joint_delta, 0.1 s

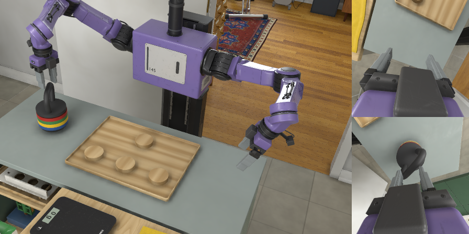R joints 146 45 44 89 -19 -110 -18, 519 -302 212, 0 0 -100, 99 -14 0, 46. L joints 136 74 55 73 -16 -118 -35, 502 483 181, 12 -42 -90, -96 -26 0, 94. Torso joints 697. Base. Camera 1479 670 1040, -73 -33 -60, -45 89 6

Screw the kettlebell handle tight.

R448532581501478450195500 L500500500500500500500501 B500500500
